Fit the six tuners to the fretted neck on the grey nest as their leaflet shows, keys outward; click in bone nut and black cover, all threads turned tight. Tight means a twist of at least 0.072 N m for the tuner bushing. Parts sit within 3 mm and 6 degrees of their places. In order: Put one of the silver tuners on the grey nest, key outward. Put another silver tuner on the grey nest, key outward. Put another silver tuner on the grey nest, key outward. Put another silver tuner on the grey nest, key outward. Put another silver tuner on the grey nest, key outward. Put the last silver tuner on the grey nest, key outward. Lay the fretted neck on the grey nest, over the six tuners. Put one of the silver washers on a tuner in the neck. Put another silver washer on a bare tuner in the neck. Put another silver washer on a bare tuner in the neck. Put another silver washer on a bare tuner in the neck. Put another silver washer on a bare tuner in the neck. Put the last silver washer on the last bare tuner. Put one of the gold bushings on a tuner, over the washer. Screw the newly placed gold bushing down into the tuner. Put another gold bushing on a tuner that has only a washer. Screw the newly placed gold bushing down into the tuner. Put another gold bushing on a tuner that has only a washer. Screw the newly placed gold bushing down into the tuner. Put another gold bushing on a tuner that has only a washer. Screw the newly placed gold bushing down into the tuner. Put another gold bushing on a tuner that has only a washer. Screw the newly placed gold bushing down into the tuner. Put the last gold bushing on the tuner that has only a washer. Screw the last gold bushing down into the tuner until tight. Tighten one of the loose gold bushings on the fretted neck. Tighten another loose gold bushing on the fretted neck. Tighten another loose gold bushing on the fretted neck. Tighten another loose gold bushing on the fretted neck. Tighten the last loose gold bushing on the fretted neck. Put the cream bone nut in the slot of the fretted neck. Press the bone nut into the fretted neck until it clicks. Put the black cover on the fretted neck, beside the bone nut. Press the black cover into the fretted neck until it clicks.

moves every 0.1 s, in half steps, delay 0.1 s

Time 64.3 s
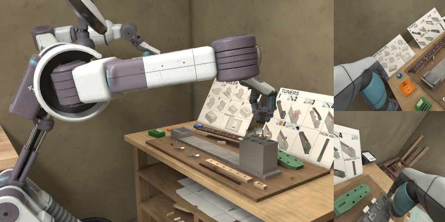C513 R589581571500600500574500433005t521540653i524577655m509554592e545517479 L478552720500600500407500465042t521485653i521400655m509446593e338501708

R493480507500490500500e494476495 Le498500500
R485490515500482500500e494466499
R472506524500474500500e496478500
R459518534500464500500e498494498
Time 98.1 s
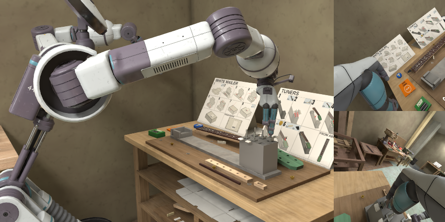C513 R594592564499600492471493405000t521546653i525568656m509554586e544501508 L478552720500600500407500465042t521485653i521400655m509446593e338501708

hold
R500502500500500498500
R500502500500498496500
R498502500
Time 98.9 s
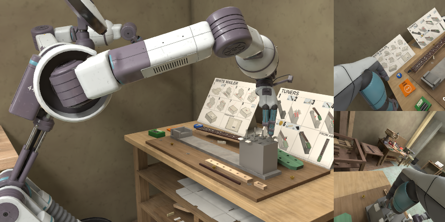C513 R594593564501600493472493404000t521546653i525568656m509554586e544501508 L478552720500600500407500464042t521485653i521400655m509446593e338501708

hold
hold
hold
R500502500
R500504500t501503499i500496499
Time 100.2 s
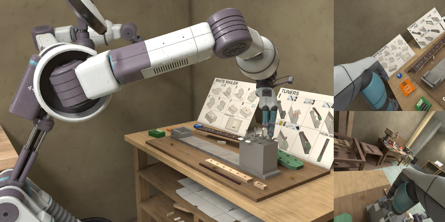C513 R594594564501600493471493405000t521542653i525571656m509554586e545502508 L478552720500600500407500464042t521485653i521400655m509446593e338501708

R500492500t500498500i499504499m500500505
R500484500
R500478500m500500502
R500476500m500500502
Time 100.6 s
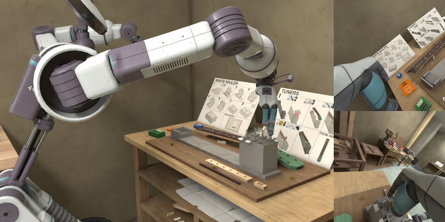C513 R594592564501600493472493404006t521539653i524577655m509554591e544501507 L478552720500600500407500464042t521485653i521400655m509446593e338501708

R500472500
R500468500e494480499
R502468500500498500500e492476499
R502468502500492500500
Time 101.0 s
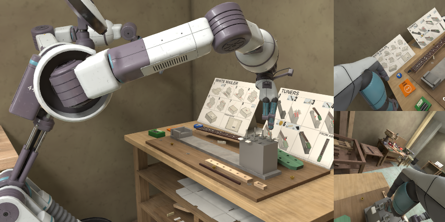C513 R594585564501600493472493404006t521539654i524577655m509554593e543498507 L478552720500600500407500464042t521485653i521400655m509446593e338501708

R501476506498486500500
R503480512498478500500
R504490518500470500500
R506498523500464500500
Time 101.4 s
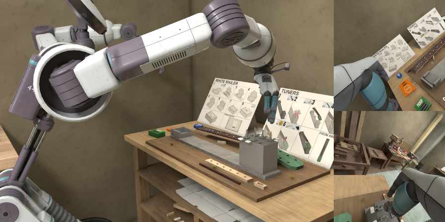C513 R594580565502600492484493402006t521539654i524577655m509554593e542494507 L478552720500600500407500464042t521485653i521400655m509446593e338500708

R508506525500456502500
R507514529500448502500e494486499
R507518529500440500500e495486491
R507520529500434498500e495488484
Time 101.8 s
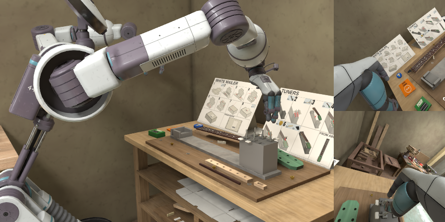C513 R596582571503600493519493402006t521539654i524577655m509554593e541492508 L478552720500600500407500465042t521485653i521400655m509446593e338500708

R509522529502432500500e496490476
R509524529502430500500e499498468
R509524531502430500500e507522450
R507526529502430500500e507528444
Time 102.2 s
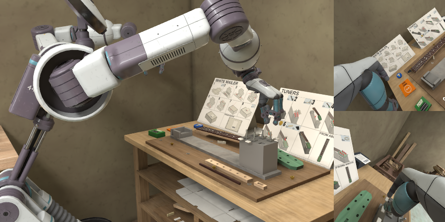C513 R598587578506600495564493424006t521539654i524577655m509554593e541490504 L478552720500600500407500465042t521485653i521400655m509446593e338500708

R509526529502432500500
R509524531502430500500
R509524531504430500500
R509524531504430500500e504542434
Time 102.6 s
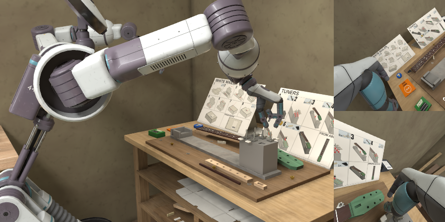C513 R600592585507600497593493465006t521539654i524577655m509554593e542495494 L478552720500600500407500465042t521485653i521400655m509446593e338500708

R509524529504430500500e504548436
R512524527504432500500e501538448
R511524529504430500500e498528456
R509524531504430500500e497522462
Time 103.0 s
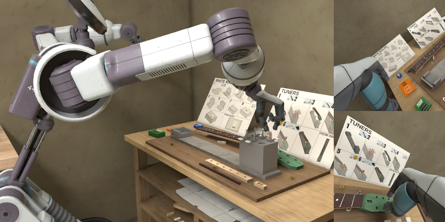C513 R603597591506600501599494515006t521539654i524577655m509554593e542503484 L478552720500600500407500465042t521485653i521400655m509446593e338500708

R509524529504430500500e500522476
R511524529504432500500e501516488
R510522525504440502500
R510516521504448502500
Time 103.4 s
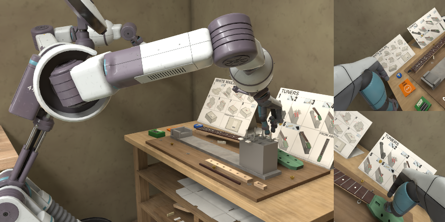C513 R604602598505600504579494561006t521539654i524577655m509554593e543506480 L478552720500600500407500464042t521485653i521400655m509446593e338501708

R510516519504452500500
R508516521502454500500
R508514521502456500500e512572497 Le498500500
R508516523502458502500e511602489
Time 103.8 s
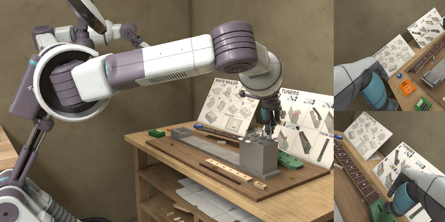C513 R606605603504600505553494585006t521539654i524577655m509554593e544511481 L478552720500600500407500464042t521485653i521400655m509446593e338500708

R510518521502454502500e512622501
R510518523502448502500e509626517
R508520527502442500500e506624541
R509524529502436500500
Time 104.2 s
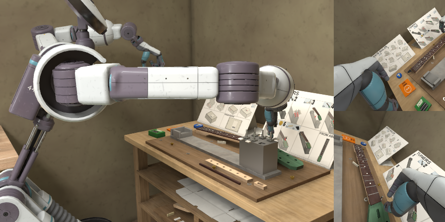C513 R608609607501600506519493598006t521539654i524577655m509554593e547534483 L478552720500600500407500464042t521485653i521400655m509446593e338500708

R511524529502436500500
R509522529500440500500
R507518529500446500500
R506516525498454500500
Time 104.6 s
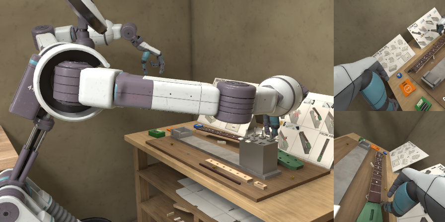C513 R610613613498600508475492596006t521539654i524577655m509554593e548551499 L478552720500600500407500464042t521485653i521400655m509446593e338500708

R504514518498462500500
R503514514498470500500
R503514510498478500500
R501512506496486500500
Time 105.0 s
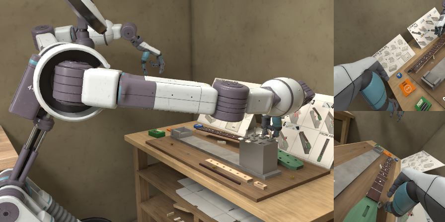C513 R610617617496600508450491586006t521539654i524577655m509554593e547554519 L478552720500600500407500464042t521485653i521400655m509446593e338500708

R502506502496492500500
R500502500
hold
hold
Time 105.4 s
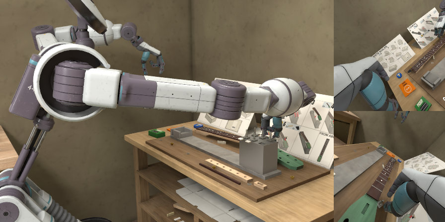C513 R610618617495600506446492584006t521539653i524577655m509554593e546554526 L478552720500600500407500465042t521485653i521400655m509446593e338500708

hold
R494508495e503498484
R489516491e504502474
R493522491
R498520498
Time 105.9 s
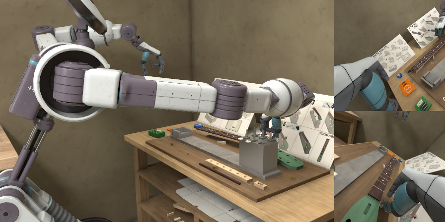C513 R609620616496600506446493584006t521539654i524577655m509554593e546554523 L478552720500600500407500465042t521485653i521400655m509446593e338501708

R498524502
R500522502
R500512500
R500504500
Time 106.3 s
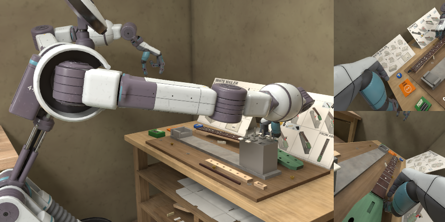C513 R609624616495600506446493584006t521539654i524577655m509554593e546557523 L478552720500600500407500464042t521485653i521400655m509446593e338500708

Rt500503500i500499500
Rt500506500i500496500
Rt500506500
Rt500506500i501495500
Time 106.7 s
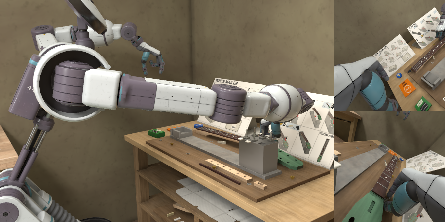C513 R609625616495600506446493584002t521542654i524575655m509554593e546557524 L478552720500600500407500464042t521485653i521400655m509446593e338500708

Rt500505500i501495500
Rt500505500i501495500
Rt500501500i500499500
Rt500504498i500497498m500500498
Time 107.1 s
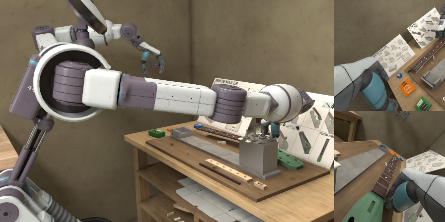C513 R609625616495600506446493584000t521547654i525571655m509554593e546557524 L478552720500600500407500464042t521485653i521400655m509446593e338501708

Rm500500496
Rt501506498i501495499
Rm500500496
Ri501494499
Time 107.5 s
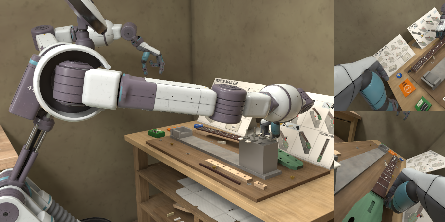C513 R609625616495600506446493584000t521548653i524571655m509554589e546557524 L478552720500600500407500464042t521485653i521400655m509446593e338501708

R503498506m500500497
R509496513
R512498517
R514494517
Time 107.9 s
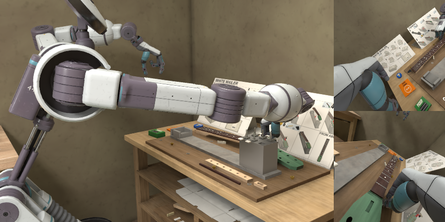C513 R610624617495600506446492584000t521548653i525570655m509554586e545557526 L478552720500600500407500464042t521485653i521400655m509446593e338500708

R509470511
R504440504500500498500
R500414498500504498500e515454465
R497400492500508500500e517448449
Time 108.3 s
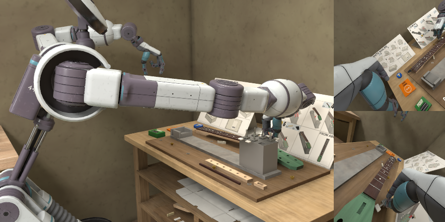C513 R612618620496600506446492584000t521548653i525570655m509554585e545554530 L478553721500600500407500465042t521485653i521400655m509446593e338501708

R490396477500516500500e518450413
R484406456498526500500e515458379
R476420434500534502500e508462350
R467436417502536502500
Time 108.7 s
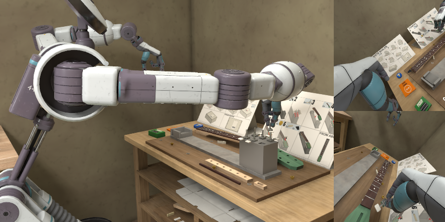C513 R610597615497600505456494590000t521548653i525570655m509554585e549543513 L478552721500600500407500465042t521485653i521400655m509446593e338500708

R462448406502538502500
R461452404502538502500
R459456404500538504500e465466356
R461456404500538504500e460462370
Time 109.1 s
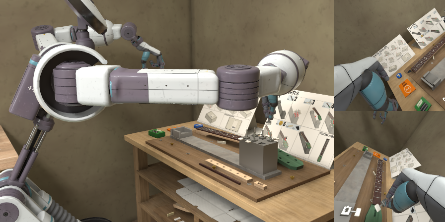C513 R602585597499600506482494598000t521548653i525570655m509554585e546536479 L478552720500600500406500465042t521485653i521400655m509446593e338501708

R461456404500538502500e453468377
R461458404500538502500e445470380
R461462404500536502500e440472388
R462468406500536502500e439476400
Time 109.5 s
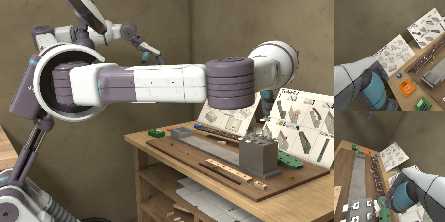C513 R594576576499600506511494599000t521548653i525570655m509554585e536529452 L478552720500600500407500465042t521485653i521400655m509446593e338501708

R465498417500534504500
R472534431500528504500
R484570458500520502500
R495586486500512502500
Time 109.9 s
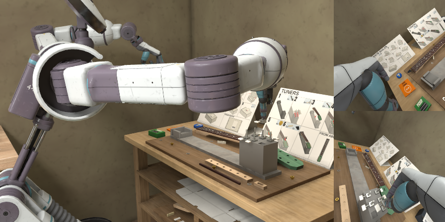C513 R586575559499600506535495594000t521548653i525570655m509554585e523527433 L477552720500600500407500465042t521485653i521400655m509446593e338500708

R500578500498506502500
R500554502e504510504
R498526502
hold
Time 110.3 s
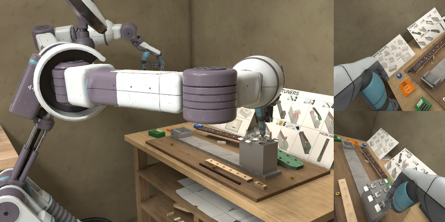C513 R585591557499600505541496591000t521548653i525570655m509554585e522532431 L478552720500600500407500464042t521485653i521400655m509446593e338500708

R500500498
hold
hold
R502502498504500500500
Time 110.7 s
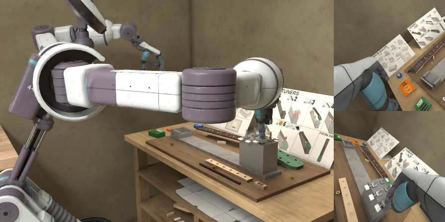C513 R585592556499600505541495591000t521548653i525570655m509554585e522532431 L478552720500600500407500464042t521485653i521400655m509446593e338500708

R502502496508502501500
R502504496
R500506498504500500500
R500506500
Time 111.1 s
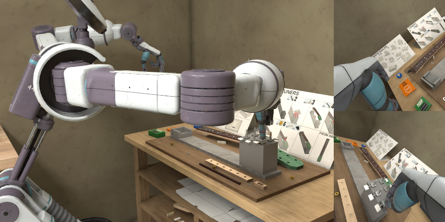C513 R586592556499600509541493591000t521548653i525570655m509554585e521533430 L478552720500600500407500465042t521485653i521400655m509446593e338500708

R500506500
R500504500
hold
hold
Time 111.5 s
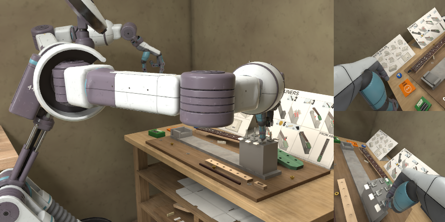C513 R586593556499600510541492591000t521548653i525570655m509554585e520533430 L478552720500600500407500464042t521485653i521400655m509446593e338500708

R500502500
R500504500t501504499i501496499
R500504500500502500500t500501500i500499500
Rt500499500i500501500
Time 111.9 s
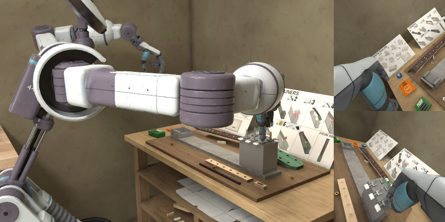C513 R586594556499600510541492591000t521548653i525570655m509554585e520534430 L478552720500600500407500464042t521485653i521400655m509446593e338500708

hold
Rt500499500i500501500
Ri500501500
Rt500497500i499503500
Rt500493500i499506500m500500502
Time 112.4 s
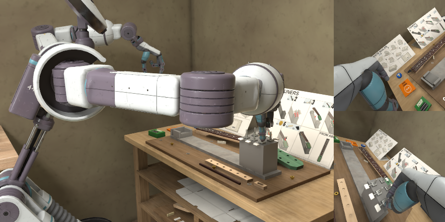C513 R586594556499600510542492590000t521546654i525572655m509554585e520534429 L478552720500600500407500464042t521485653i521400655m509446593e338500708

R500496500500498500500i499504500m500500505
R500474500m500499504
R500452500m500500503
R500444500m500500503e498478498
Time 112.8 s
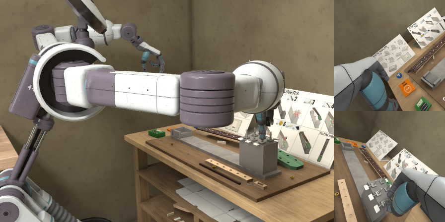C513 R586591556499599510541492591005t521540654i523576655m509553590e520533429 L478552720500600500407500464042t521485653i521400655m509446593e338500708

R500454500
R500474502m500501502
hold
hold
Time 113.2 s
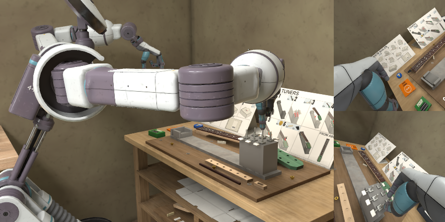C513 R586583556499599510541491591005t521540653i523576655m509554593e520530429 L478552720500600500407500464042t521485653i521400655m509446593e338500708

hold
R500480498500502502500 L506490497
R502462498501506506500t500496500i499504500 L515486491
R514466501505510512500t500493500i499507500 L532506481502498500500
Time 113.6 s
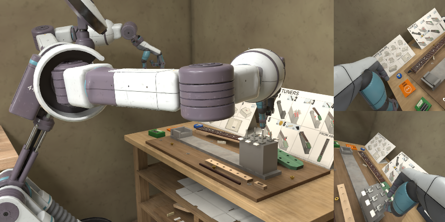C513 R586580556498599510542492590006t521539653i523577655m509554593e520530429 L479551720500600500407500464042t521485653i521400655m509446593e339501709

R524486504507514517500t500490500i499510500 L547530470
R526502504505512514500t500489500i499510499 L547532474502498500500
R520508504503508508500t501489500i499511499 L532522485502498500500
R512510503503506506500t500489500i499511500 L521514488502498500500
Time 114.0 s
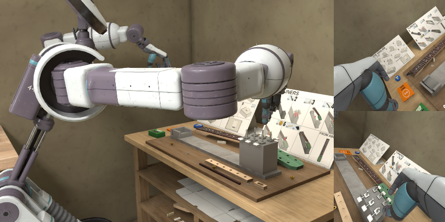C513 R590578557489598514550493586023t521528654i522588655m509554593e522529431 L487556715500600501407500463042t521485653i521400655m509446593e347509715

R510508501504506504500t500489500i499511500 L515512485
R512510501504506504500t500489500i500511500 L517514486e527536514
R514512501503504506500t500489500i500511500e504500504 L521514488502498500500e527516511
R514514501503504506500t500490500i500509500 L521516490
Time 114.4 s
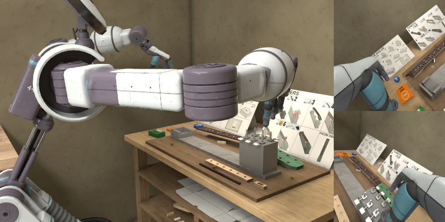C513 R592579557485597517554493584045t521514654i521603655m509554593e523530433 L491558712499600502407500462042t521485653i521400655m509446593e353517718

R516512501503506506500 L521514488502498500500
R522520502505508509500 L528520480502498500500e527412490
R530526505507510511500i500501500 L538526475502498500500e544384484
R538534505509512513500 L547532472502498500500e558386481
